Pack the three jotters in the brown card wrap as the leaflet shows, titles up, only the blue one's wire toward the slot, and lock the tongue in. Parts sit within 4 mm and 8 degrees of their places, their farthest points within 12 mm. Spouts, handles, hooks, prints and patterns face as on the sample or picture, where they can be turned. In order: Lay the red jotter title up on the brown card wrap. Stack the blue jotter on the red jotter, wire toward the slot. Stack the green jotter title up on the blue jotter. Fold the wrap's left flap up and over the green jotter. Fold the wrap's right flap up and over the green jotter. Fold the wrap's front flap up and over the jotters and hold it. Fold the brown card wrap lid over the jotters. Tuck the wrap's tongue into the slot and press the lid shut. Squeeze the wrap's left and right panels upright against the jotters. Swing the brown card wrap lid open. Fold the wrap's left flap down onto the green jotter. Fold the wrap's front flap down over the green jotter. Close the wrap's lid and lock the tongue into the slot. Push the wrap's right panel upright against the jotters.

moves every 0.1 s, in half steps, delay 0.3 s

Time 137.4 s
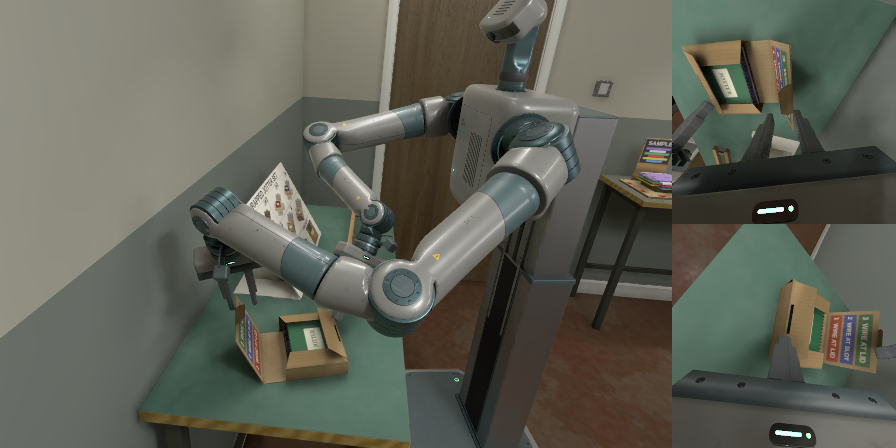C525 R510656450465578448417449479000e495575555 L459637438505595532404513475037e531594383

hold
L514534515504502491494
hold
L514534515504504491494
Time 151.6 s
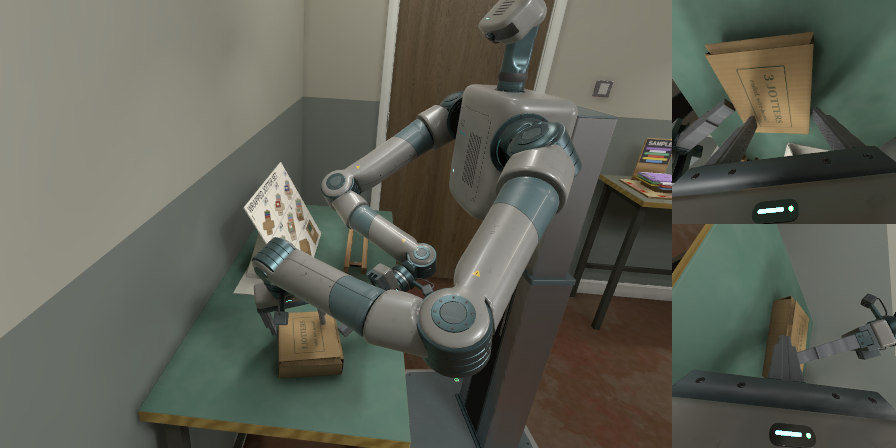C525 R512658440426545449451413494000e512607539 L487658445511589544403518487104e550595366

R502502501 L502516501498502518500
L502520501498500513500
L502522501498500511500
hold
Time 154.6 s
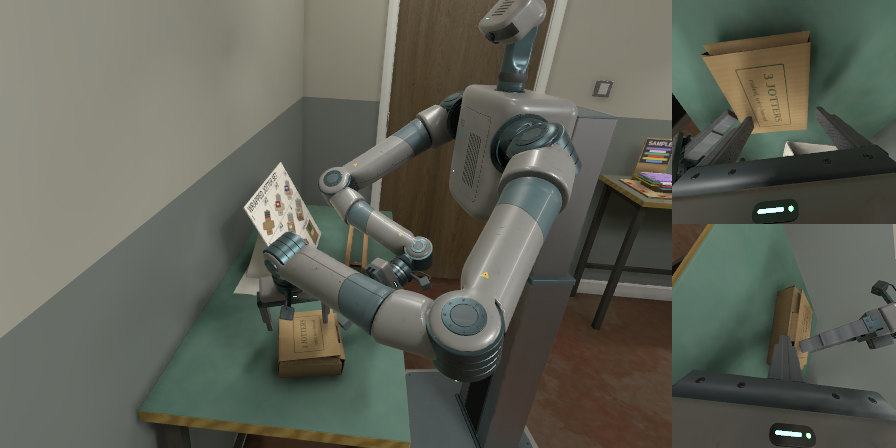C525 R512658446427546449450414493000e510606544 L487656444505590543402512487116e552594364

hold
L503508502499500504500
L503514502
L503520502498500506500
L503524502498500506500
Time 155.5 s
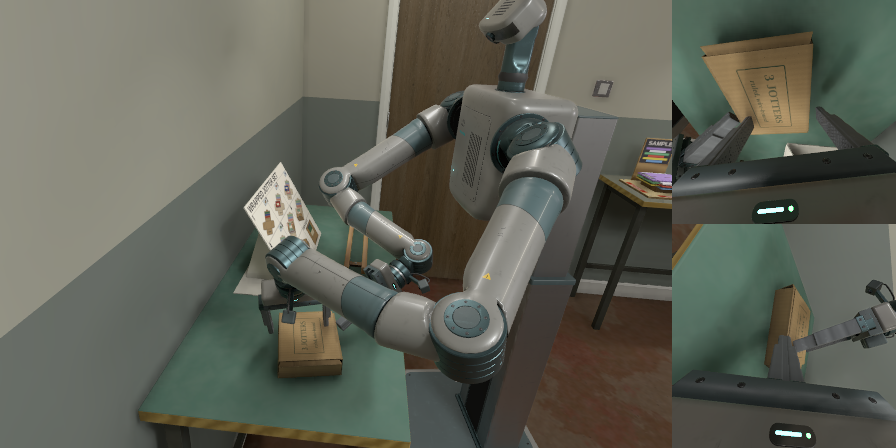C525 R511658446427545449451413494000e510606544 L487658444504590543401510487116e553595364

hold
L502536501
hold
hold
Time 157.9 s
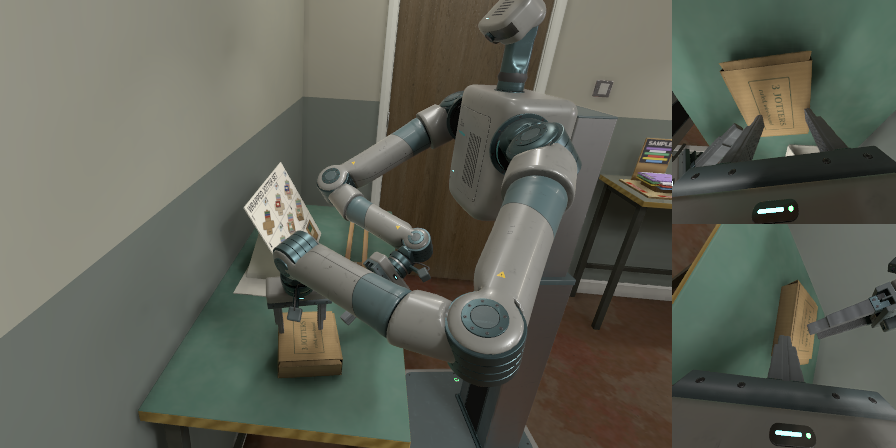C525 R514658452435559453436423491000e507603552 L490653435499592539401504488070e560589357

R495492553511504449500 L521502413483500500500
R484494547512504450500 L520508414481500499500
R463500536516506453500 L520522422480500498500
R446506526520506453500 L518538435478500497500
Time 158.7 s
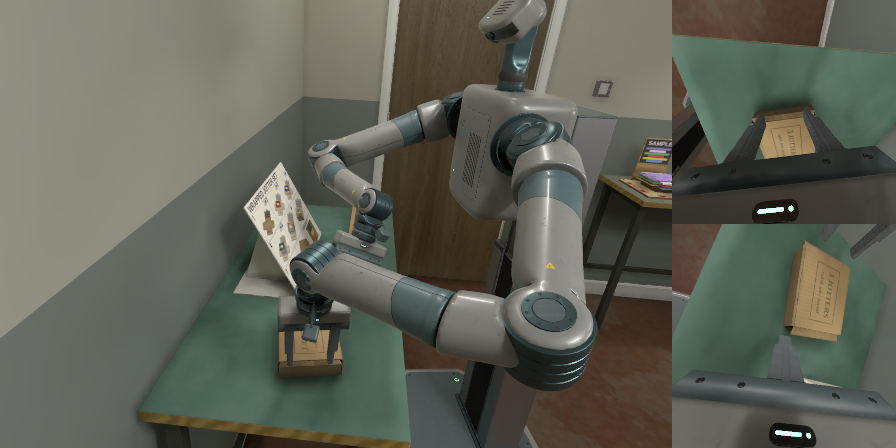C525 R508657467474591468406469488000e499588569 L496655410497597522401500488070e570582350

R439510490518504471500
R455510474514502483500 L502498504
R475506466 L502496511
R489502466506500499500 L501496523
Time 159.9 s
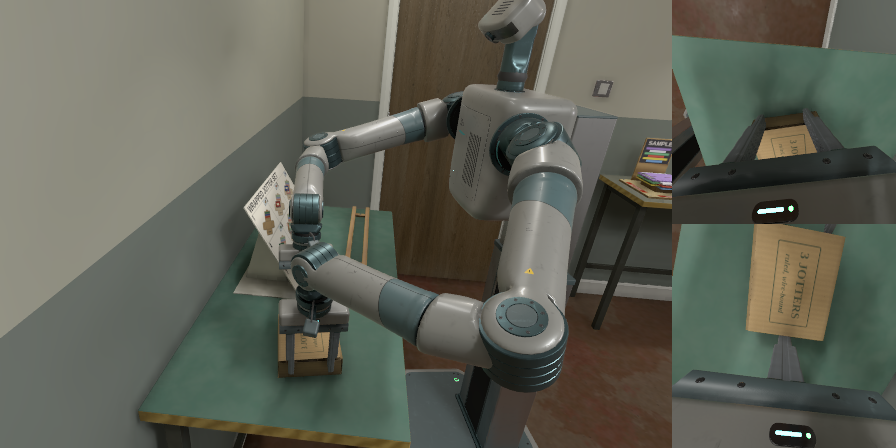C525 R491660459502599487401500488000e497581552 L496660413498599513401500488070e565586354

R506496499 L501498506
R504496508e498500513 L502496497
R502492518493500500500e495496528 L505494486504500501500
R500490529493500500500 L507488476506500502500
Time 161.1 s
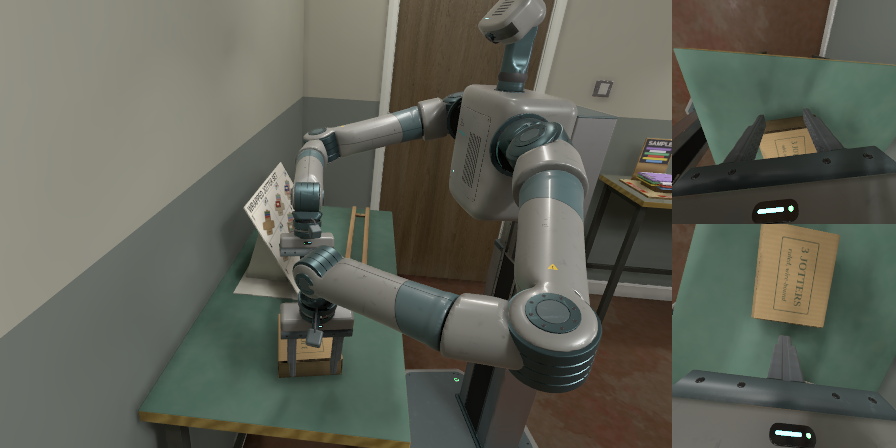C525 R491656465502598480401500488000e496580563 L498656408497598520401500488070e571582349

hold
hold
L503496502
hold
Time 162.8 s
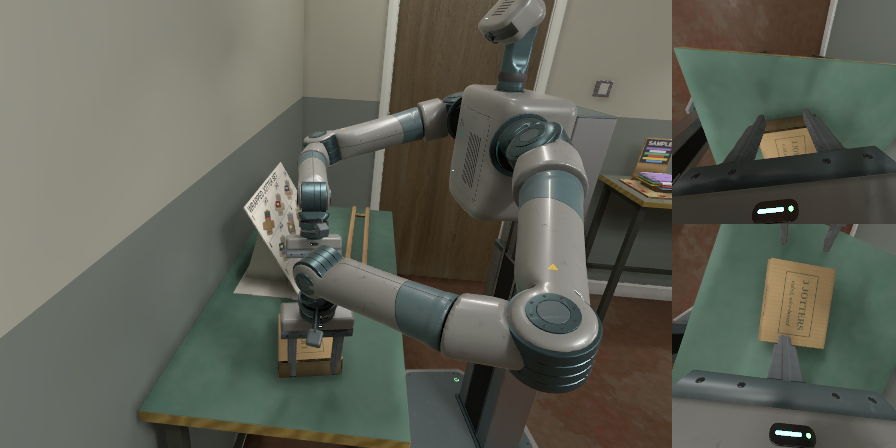C525 R498652451504595470401500488000e497583555 L498656408498598520401500488070e571582349

R524520458
R511526481
R506524492
R502522497
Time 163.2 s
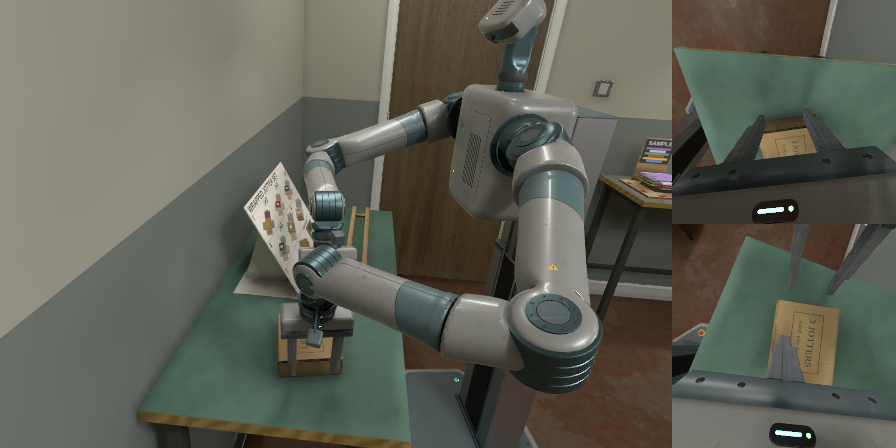C525 R505652436505592461401500488000e500587548 L498656408498598520401500488070e571582349

R504520498
R504524498
R504528498
hold
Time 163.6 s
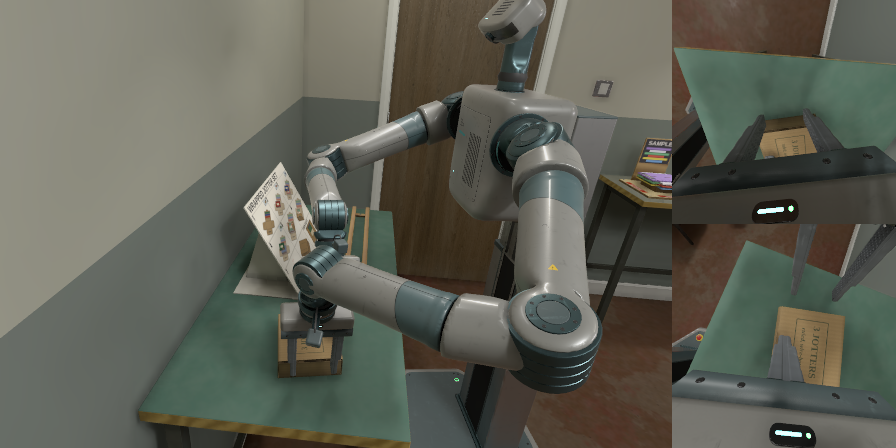C525 R506656435505591459401500488000e501589547 L498656408497598520401500488070e571582349

hold
hold
R503520499
R502512501
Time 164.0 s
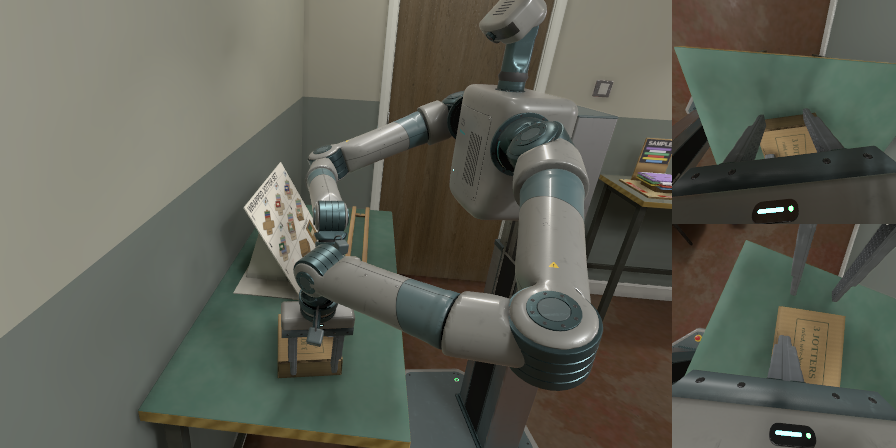C525 R506656434504591459401499488000e501590547 L498656408497598520401500488070e571582350

R503504502
R501494506
R499480516 L502496501
R496470524
R496468524
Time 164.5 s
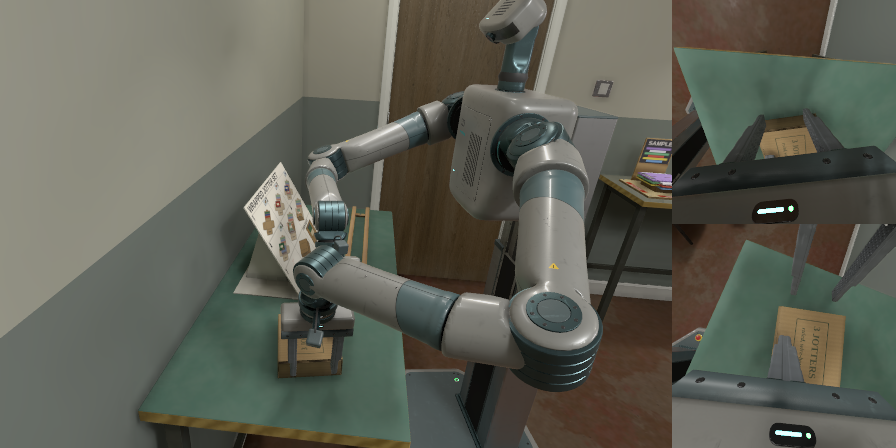C525 R506656434505591460401500488000e501589547 L498656408498598520401500488070e571582349

hold
hold
hold
hold
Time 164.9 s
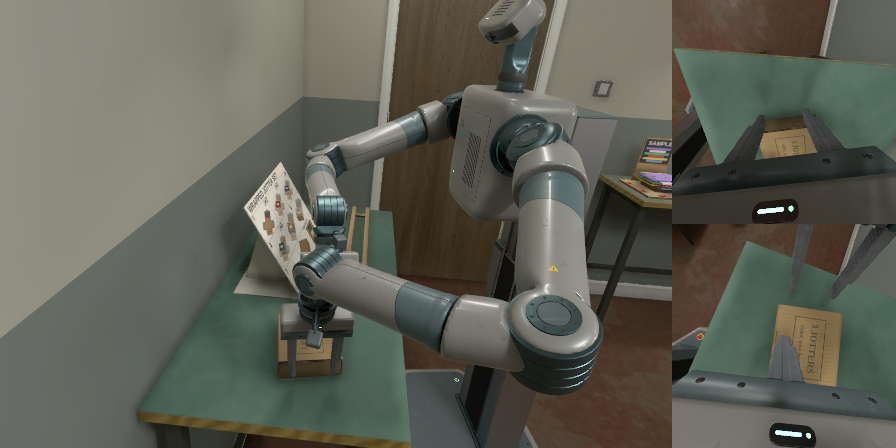C525 R506652437505591459401500488000e499587550 L498656408497598520401500488070e571582349

hold
R494498520503500499500 L501500506497500501460
R484500540507500500500 L502502508497500501460
R471502570513500502500 L500506510496500499460
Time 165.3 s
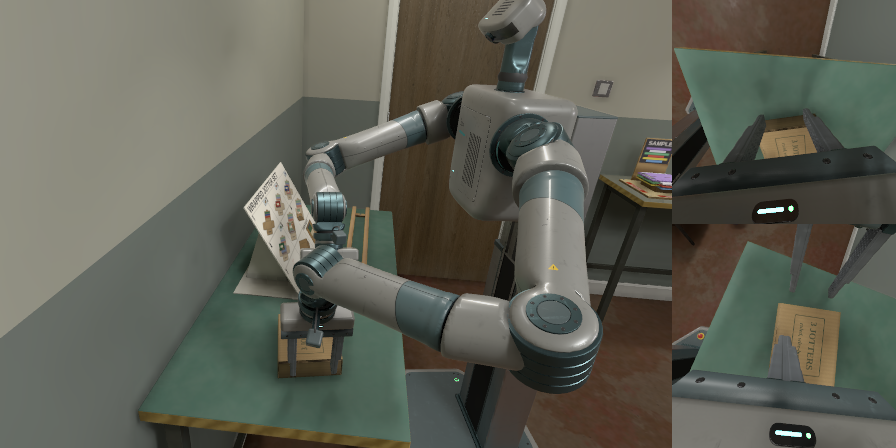C525 R505652437505591459401500488000e499587550 L498656408498598520401500488070e571582349

R462502590518500502500 L499506512496500499470
R455504605522500503500e484466547 L499506512
R452506605525500503500e485464543 L500506510496500499500e485502507
R453520589528500502500e490472518 L500506510496500499500
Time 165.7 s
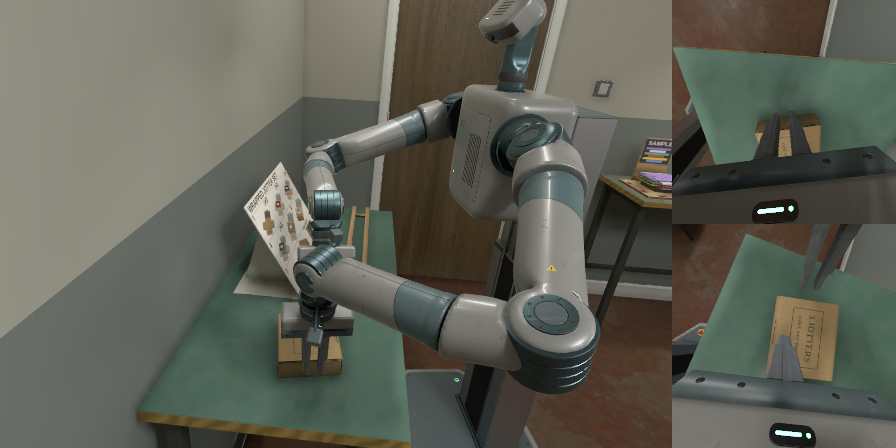C525 R502652444504593463401500488000e498585555 L498657409498598519401500488000e570583350

R459534564528500502500e496484492 L500506510
R470538533523500501500 L500506510496500499500
R481534506518500502500 L500508510494500501500
R491520496 L499506512
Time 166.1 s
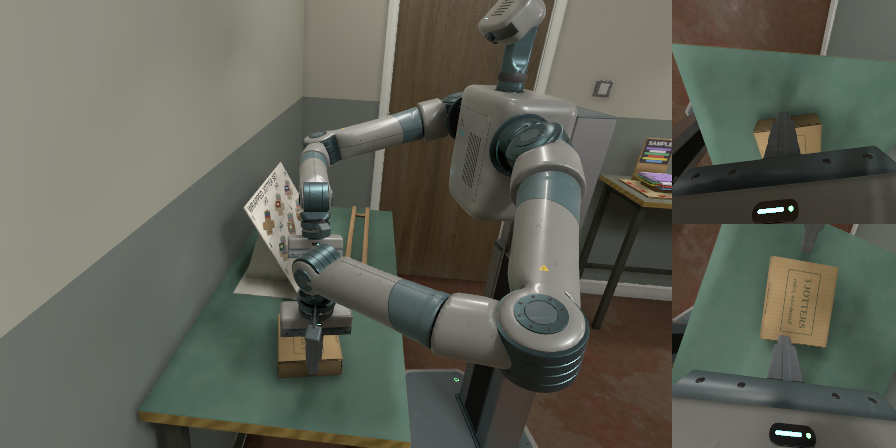C525 R494654459503597476401500488000e496580560 L497658410498599517401500488000e568583351

L499506512496500499500
R501504496 L499504512
R503502492 L501502513
L499500512
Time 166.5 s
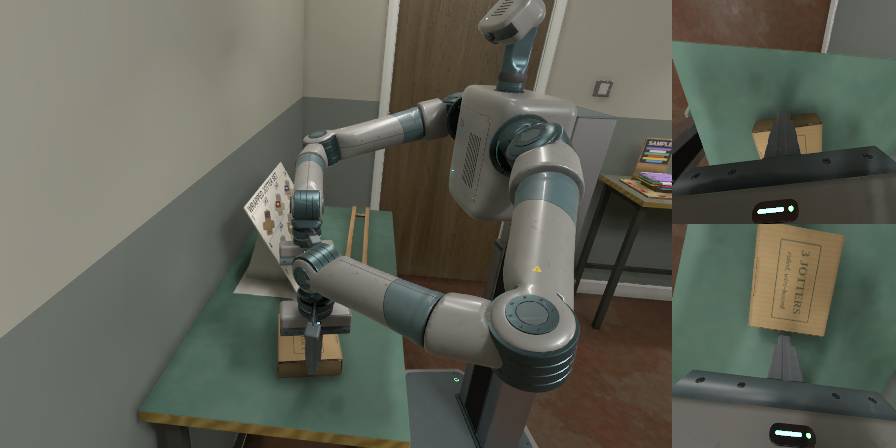C525 R491659461502599485401500488000e497580555 L497659412498599515401500488000e567585352

R502500494
R502496497 L501496506
R503494499 L502494504
R503492499500500500500 L502492504
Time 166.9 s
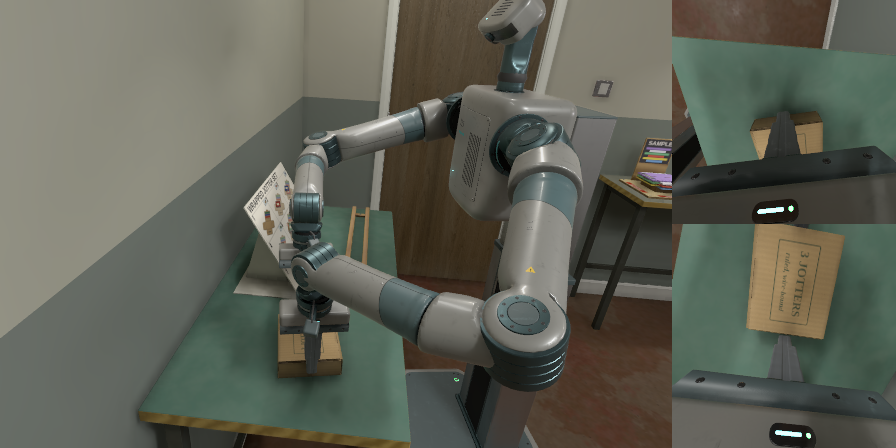C525 R491660460502599486401500488000e497581553 L497660413499599513401500488000e565586353

R503492499 L502492504
hold
R503494499
hold
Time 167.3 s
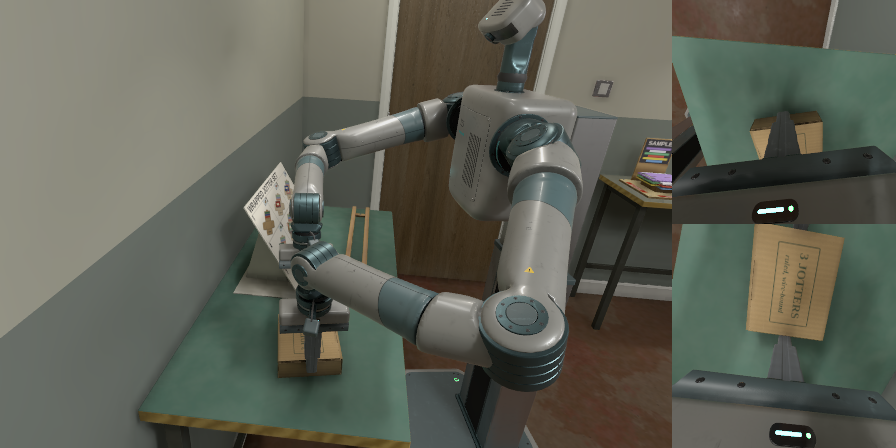C525 R491660460502599486401500488000e497580553 L497660413499599513401500488000e565585353

hold
L501496506
R502496497 L502496508
L502494508
R502494497 L502494508
R504492498 L502492508
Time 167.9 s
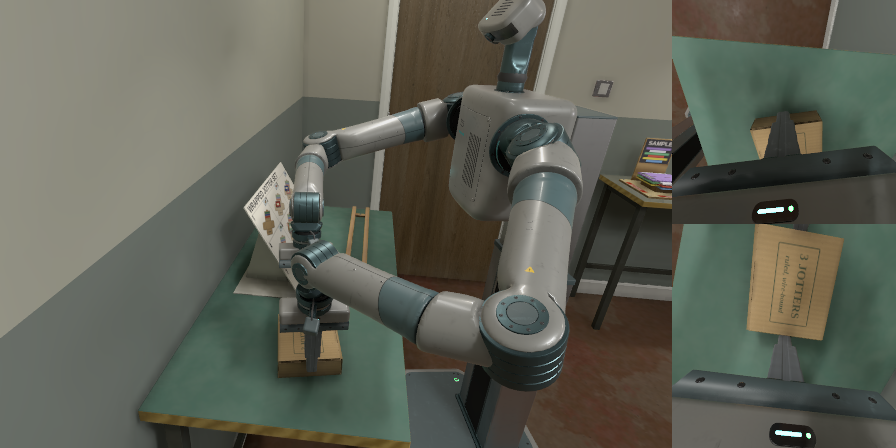C525 R491659460502599487401500488000e497580553 L497659413499599513401500488000e565585353

R504490498 L502492508
hold
hold
hold
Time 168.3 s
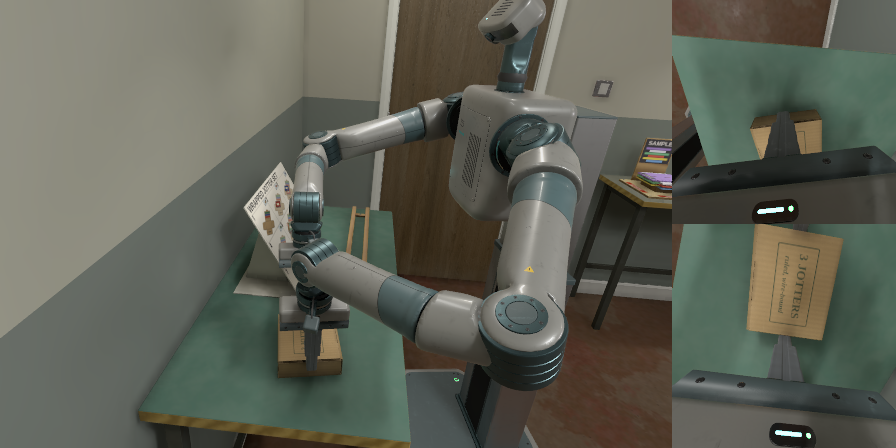C525 R491659459502599486401500488000e497580553 L497659414499599513401500488000e565585353

R503498499
L502498504
R503496499 L502496504
R503494499 L502494504
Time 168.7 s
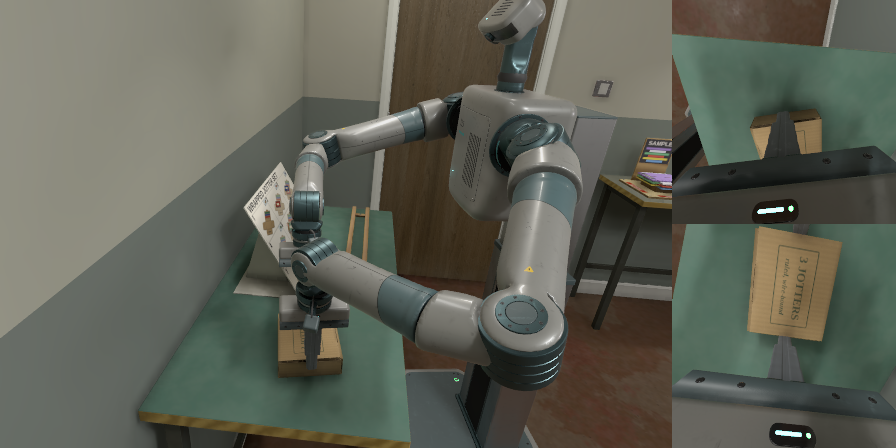C525 R491658459502599486401500488000e497580553 L496658414499599513401500488000e565585353

L502492504
R503492499 L502492504
hold
hold
hold
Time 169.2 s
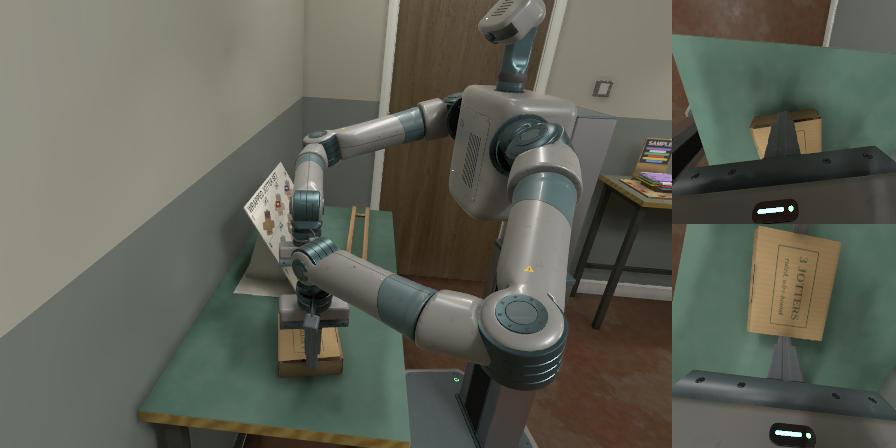C525 R491658459502599486401500488000e497579552 L496658414499599513401500488000e565585353

L502498501
R502498501
hold
R502498501498502506500 L501498498499504502500
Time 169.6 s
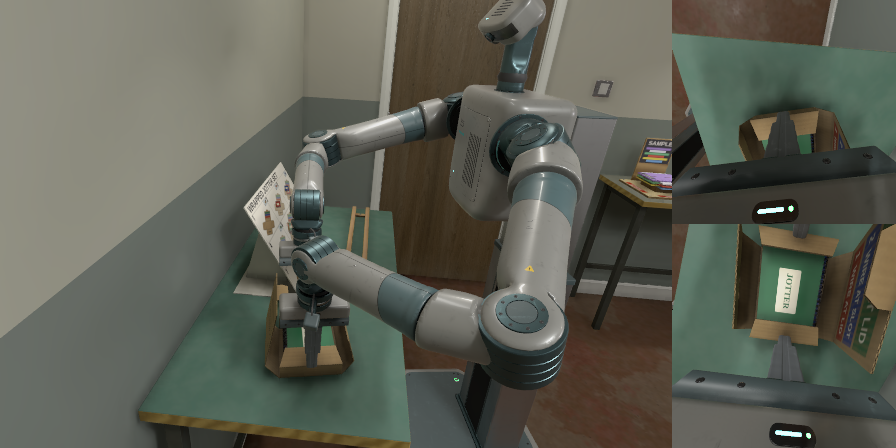C525 R491657459502599486401500488000e496579552 L497657414499599514401500488000e565585353

R503498499496502512500 L500496493498512503500
R503498499496504524500 L500496486497524505500
R504500498493506534500 L500494476495540507500
R504498498491508542500 L497492469494554508500
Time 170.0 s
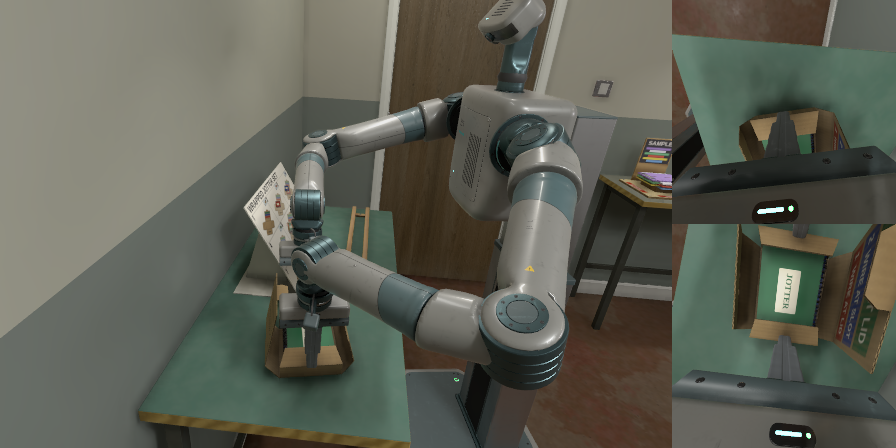C525 R491657458499599485401498489000e496579553 L496657414498599513401500490000e565585353

R505498496489508544500 L493492464493566510500
R507496497488508545500 L488486468492574512500
R508496496488508545500e506514487 L484480477492576512500
R508496496488508545500e508518481 L482472488490578510500
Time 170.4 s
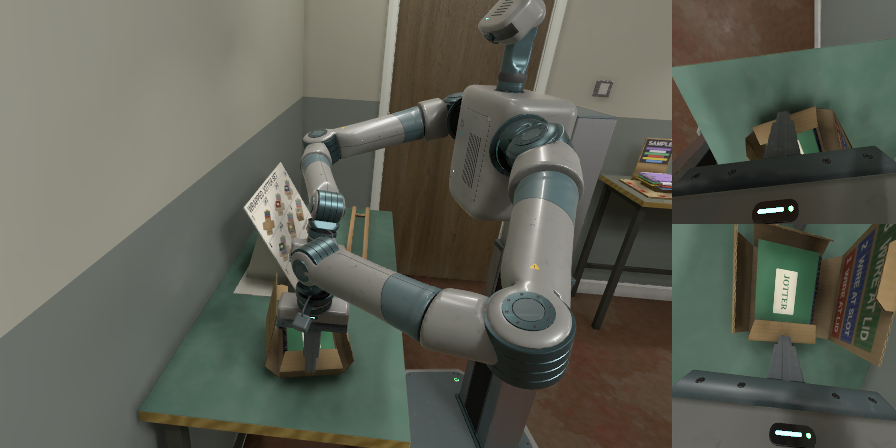C525 R491657458478596481403477493000e496579554 L496657409498599511401496516000e566583352

R508494496488508545500 L482468495490578510500
R507494497489508541500 L483466500490580510500
R507492497491506535500 L482466505492580512500
R506494499493504524500 L484472520492580512540
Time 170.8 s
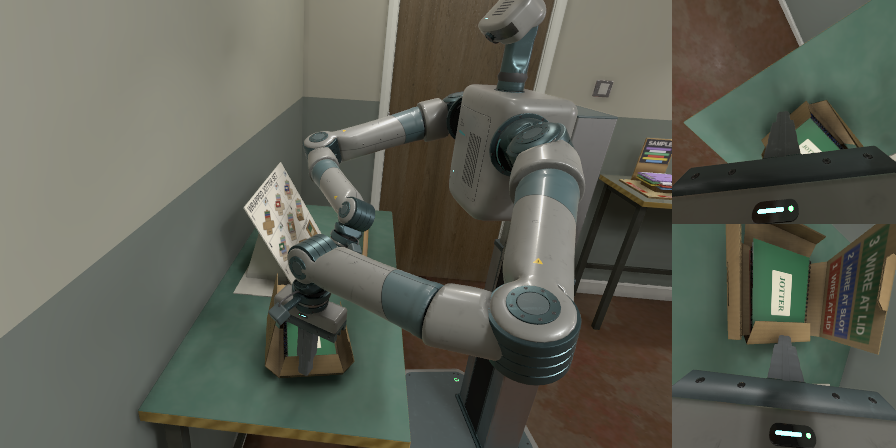C525 R492657457454586477412453500000e497582552 L493653406496600508417492556000e565580351

L485480546491578513540
R503498502498502506500 L490488564492574512540
L492490572492568512540e460506523
L496492563494556508540
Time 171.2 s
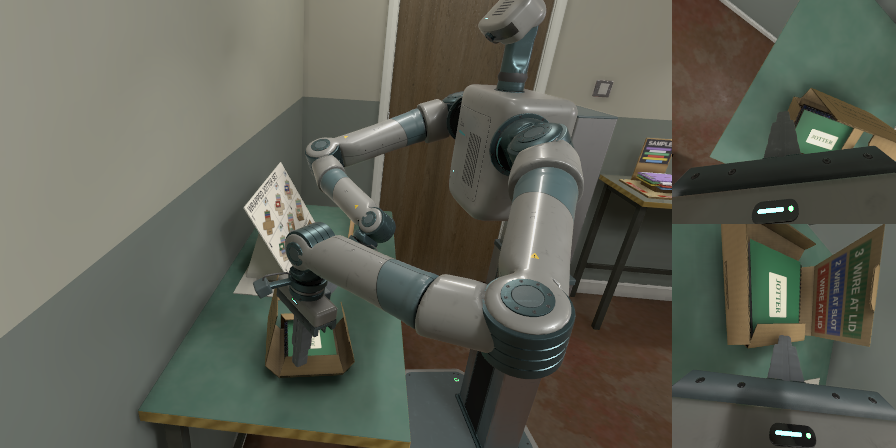C525 R492656457440576475421439505000e499586549 L490649408492600506450491586027e562579352

L498494549495542507531
L499496533498528503500
L497496522
L498496513
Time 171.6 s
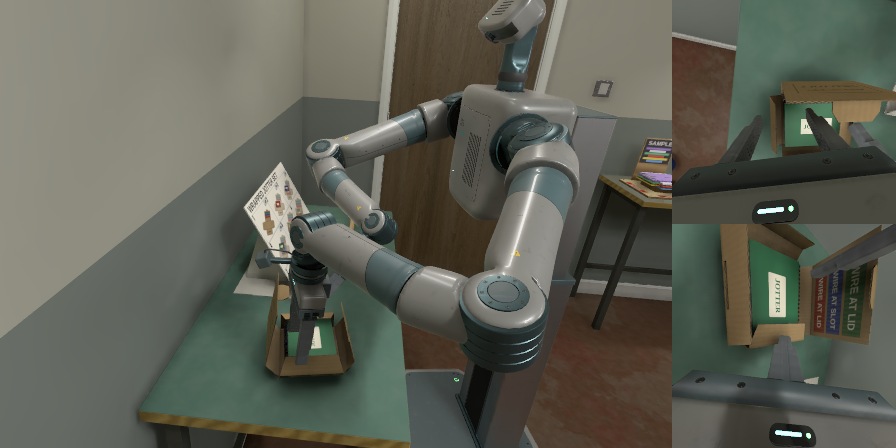C525 R492656457439575475421438505000e499586549 L489648418489599505482493598098e557580355

hold
R502498501
hold
hold
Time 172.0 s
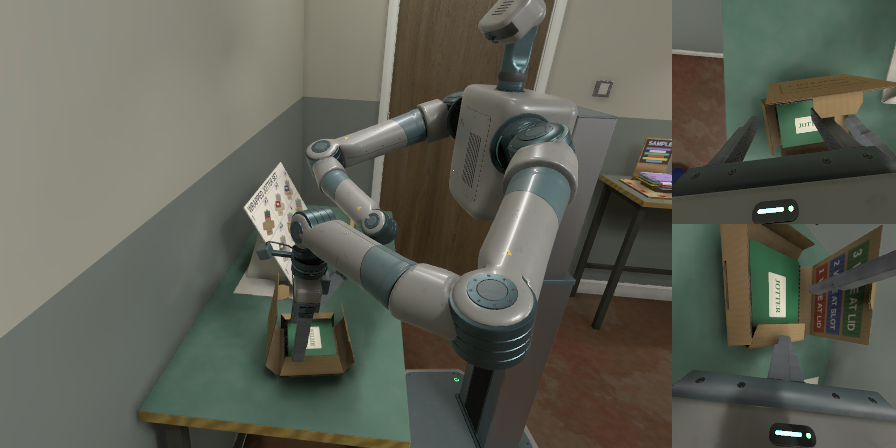C525 R492656457439575475421439505000e499586549 L488648421489599505488493599098e555580356

L500508507502500501500
L501518513
L500522522
L499518526502500501500
L497510532
L498504538
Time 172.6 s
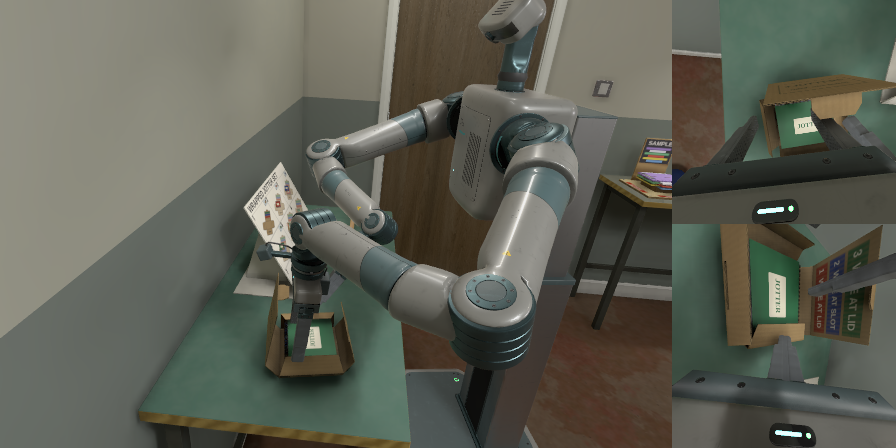C525 R492656457439576475421439505000e499586549 L488650422489599506488492599098e555582357

L498504542501500498500
L498506545502500497500
L497512544503500495500
L498516542506502495500
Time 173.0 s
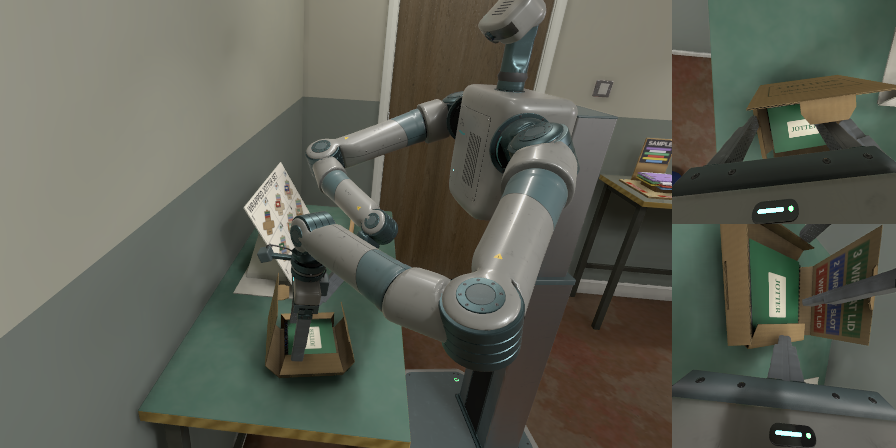C525 R492656457439576475421439505000e499586549 L487652427488599507488492599098e552584360

L497518537
L498520530
L500520522496500499500
L501520516488500499500
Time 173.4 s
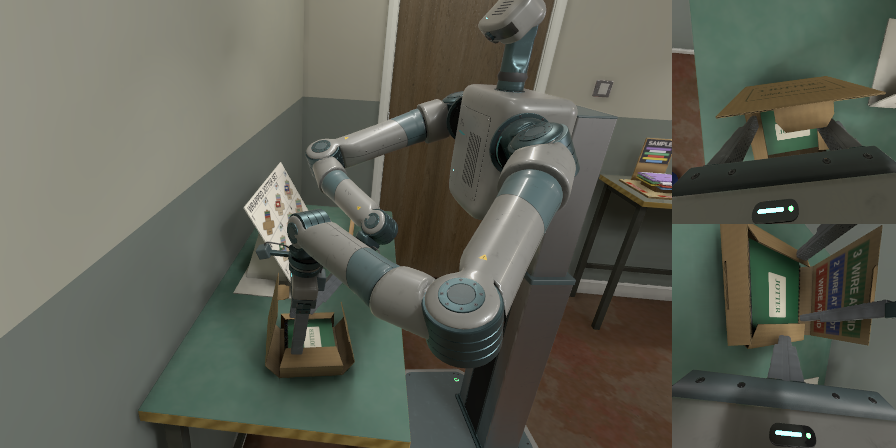C525 R492656457439576475421439505000e499586549 L486654433491599509488490599098e548587363

L500520510482500498500
L501518506482500498500
L502514504486500500500
hold
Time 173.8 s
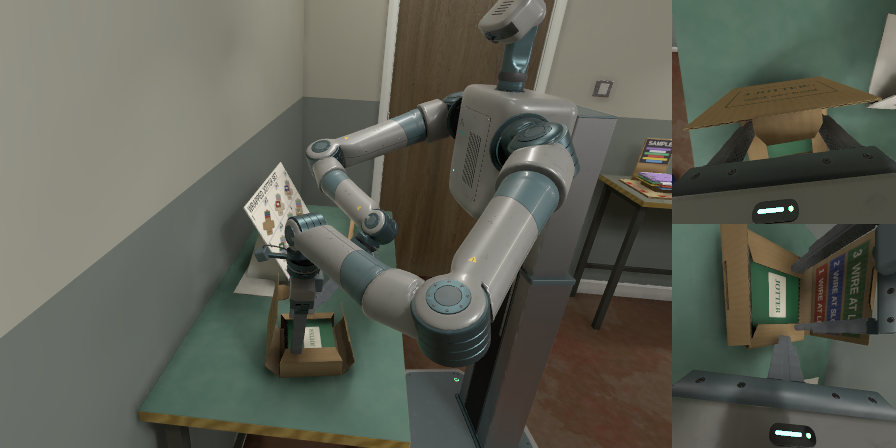C525 R492656457439576475421439505000e499586549 L486657436492599506488493599098e545589367

L502506504497500501500
hold
hold
hold
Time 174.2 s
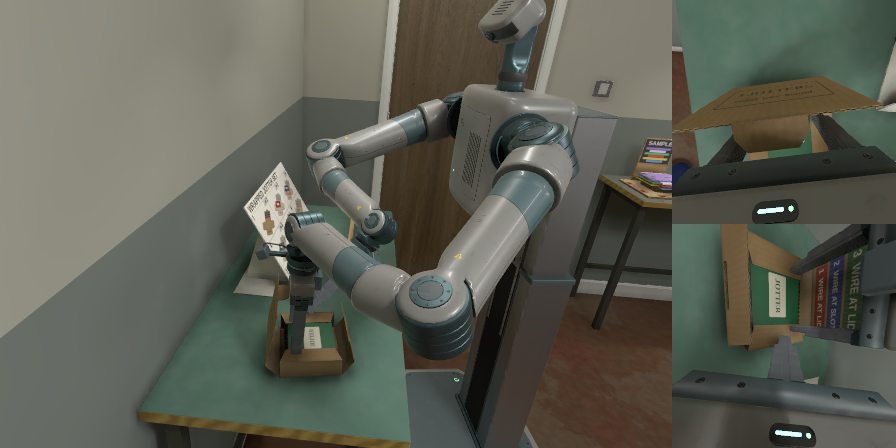C525 R492656457439576475421439505000e499586549 L486659437493600499488501599098e542590370

R515492517498500503500
R531486533494500505500
R559486545491496513500
R579488547491488520500e505524521
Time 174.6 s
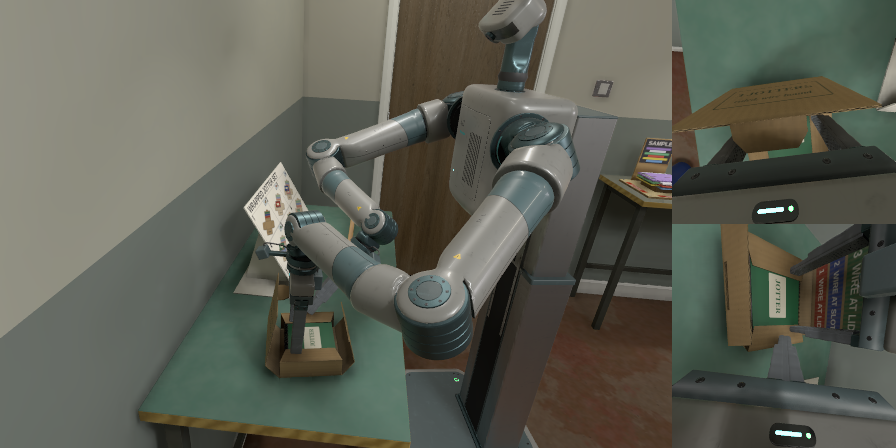C525 R492656457439575475421439505000e499586549 L486659437493600499488501599098e542590370

R597494535492478526500e510526500
R603500523496472531500e514530480
R605506507497470532500e522538461
R599510490496470534500e527542446
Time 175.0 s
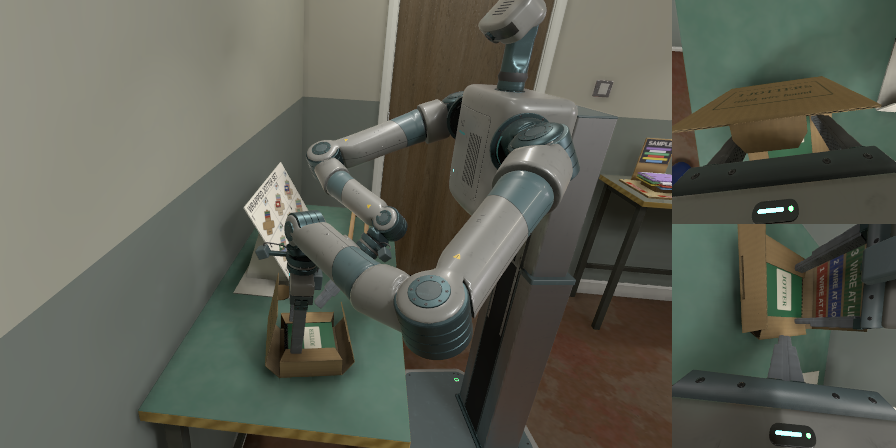C525 R501654463435570469426433505000e500590553 L486659437493600499488501599098e542590370

R567514459496476531500e531542441
R533516431495482528500e537552450
R506514421497488522500e537556467
R494512431496494517500e533556487
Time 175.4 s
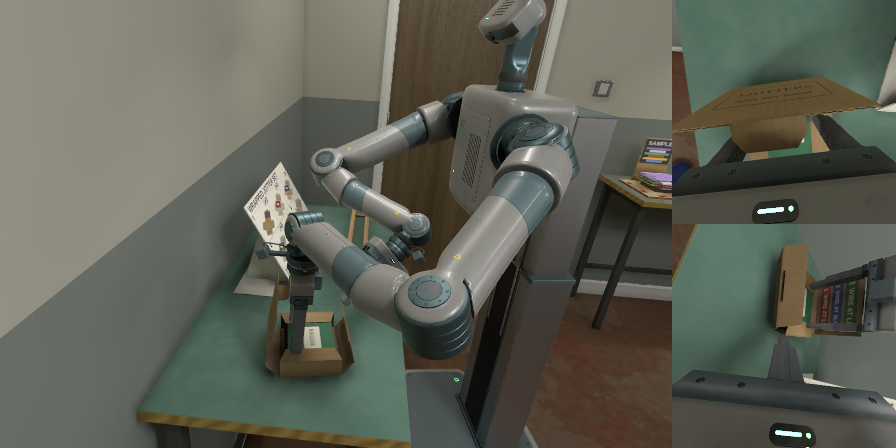C525 R517655464430557457439421496000e504596545 L486659437493600499488501599098e542590370

R486508454498496511500e520536499
R478504475498498503500
R475498490499498494500
R475494497501500484500
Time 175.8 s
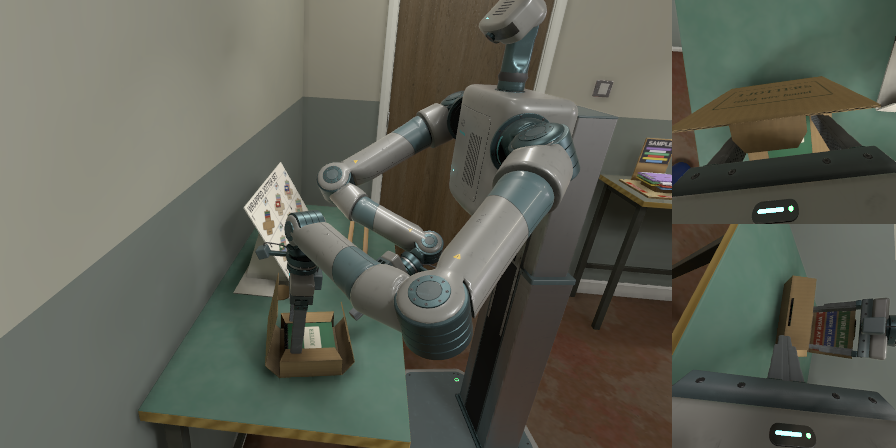C525 R519658452426547451449414494000e510605541 L486659437493600499488501599098e542590370

R474492499504500473500
R474490499505500465500
R476492500505500457500
R477494501504500452500e467448545
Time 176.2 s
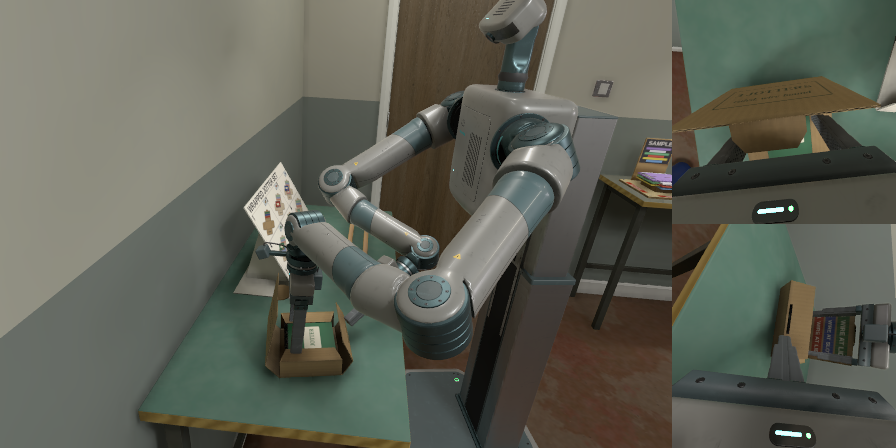C525 R515658450428549450446416494000e508603544 L486659437493600499488501599098e542590370

R480494501504500452500e469450544
R483496500505500455500e473454540
R488500499503500461500e482468534
R491504499502500470500e487476525 L503506499
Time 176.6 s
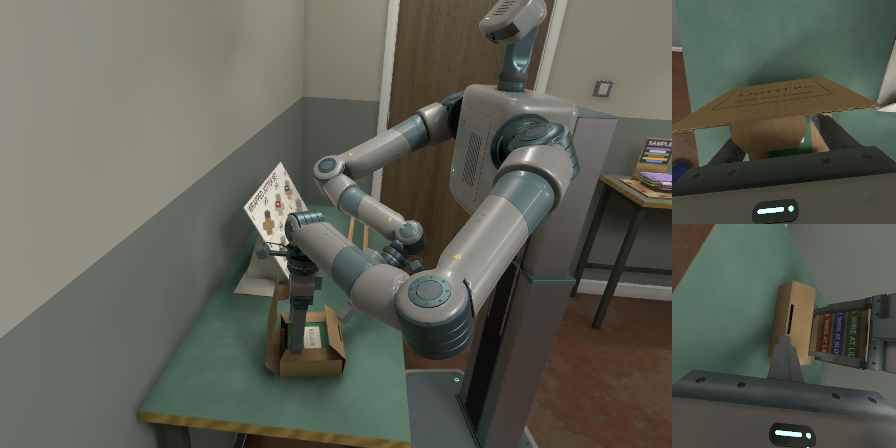C525 R512657449442566452428431491000e503595551 L486659437493600499488501599098e542590370

R493510500501500481500
R493514500
hold
hold
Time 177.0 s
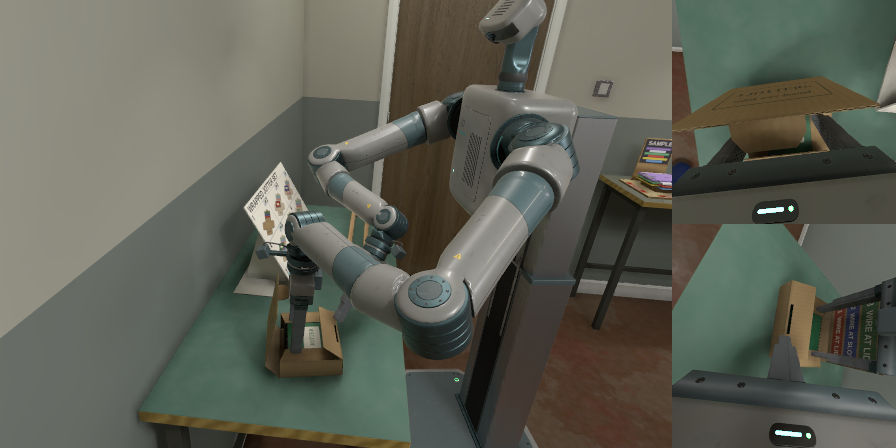C525 R510656449458578454415448490000e500591555 L486659437492600499488501599098e542590370

hold
R497514501 L504482501
R499514502 L504456501
L503416499e486458493
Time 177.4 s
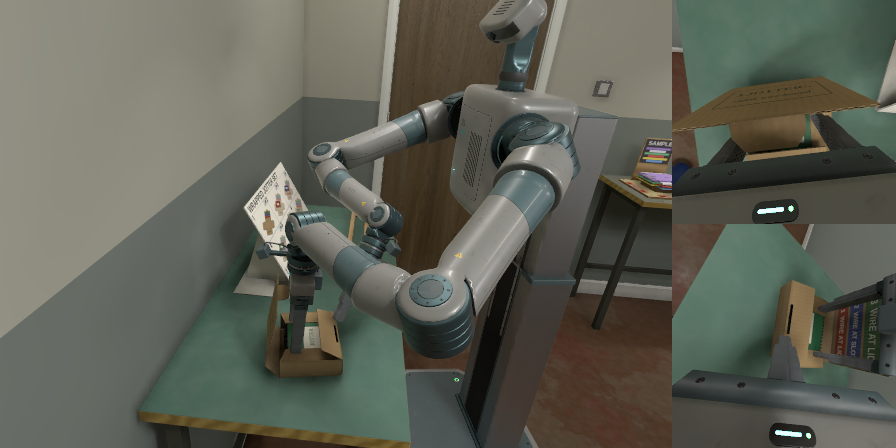C525 R510657449459579454414450490000e500590555 L486659437492600499488501599098e542590370

L500382500501498498500e480442491
L499362502502488497500e475436495
L498358503506476492500e470436501
L491370503507462486500
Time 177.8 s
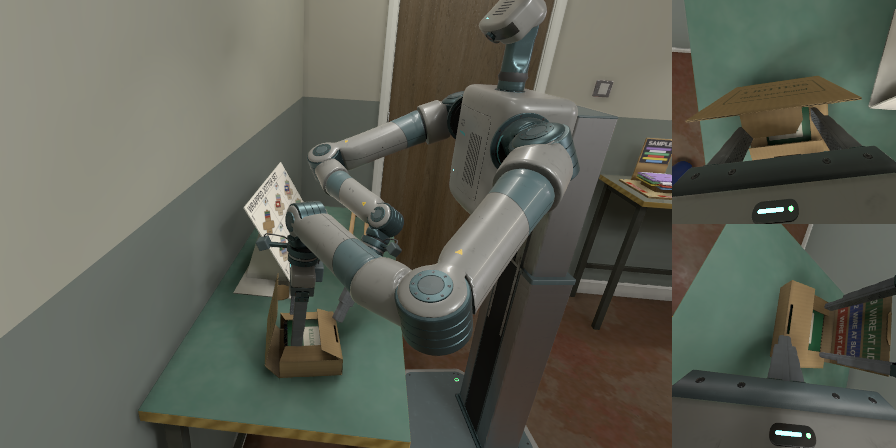C525 R510657449459579454414449490000e500591555 L486649437493600499488500599098e540585369

L481388504510448482524e465440512
L464424502512438479500
L453456502513430477500
L444482500514426476500
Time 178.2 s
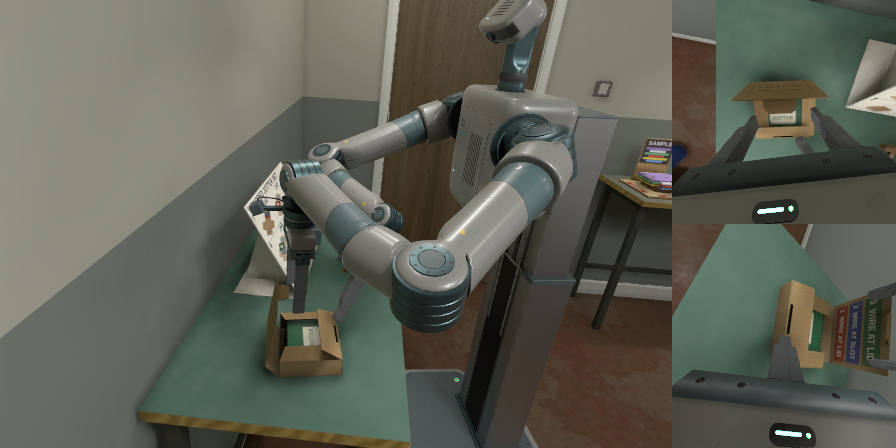C525 R510657449459578454415449490000e500591555 L485628437498600502471498596100e536575369

L438492501514424476500
L437496503514424476500
L436498505514424476500
L435502513516424477500
